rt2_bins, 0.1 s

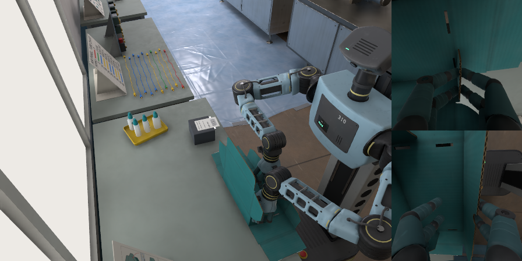R 359 -9 843, 6 7 -100, -100 -1 -6, 52, tips 19 -33 131, 19 35 131, -19 37 132, -19 -32 131. L 465 120 835, 24 -1 -97, 10 100 1, 0, tips 18 11 127, 19 -1 126, -19 -1 125, -19 11 129. Base. Camera 805 598 1820, -19 -71 -68, -95 31 -6

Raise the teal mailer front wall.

0 135 131 126 131 127 128 172 128 128 128 128 128 128 128 128 128 128 128 128 128 128 128 128 128 128 255 128 128 128 128 128 128 128 128 128 128 128 128 128 128 128
